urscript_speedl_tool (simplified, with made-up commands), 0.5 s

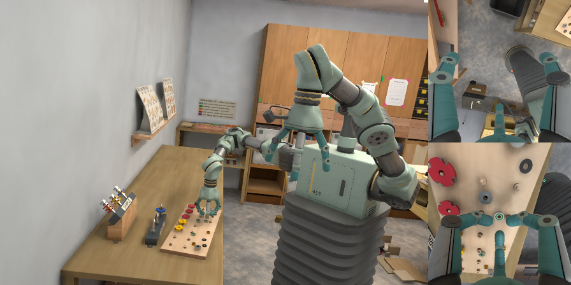R 35 665 1420, 0 100 0, 87 0 -49, 26, tips 0 -21 133, 18 10 132, -18 10 132. L 220 208 769, 0 100 0, -70 0 72, 142, tips 0 82 147, 71 -41 147, -71 -41 147. Base. Camera 711, 2 22 98, 99 -10 0

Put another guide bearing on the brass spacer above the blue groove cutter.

right: speedl(in_tool([0.000, -0.001, 0.059, 0.00, 0.00, 0.00]), a=5)
right: rq_move(208)
right: set_thumb([0.000, 0.000, 0.000])
right: set_index([0.000, 0.000, 0.000])
right: set_middle([0.000, 0.000, 0.000])
left: speedl(in_tool([0.000, 0.000, 0.000, 0.00, 0.00, 0.00]), a=5)
left: rq_move(0)
left: set_thumb([0.000, 0.000, 0.000])
left: set_index([0.000, 0.000, 0.000])
left: set_middle([0.000, 0.000, 0.000])
set_base([0.000, 0.000, 0.000])
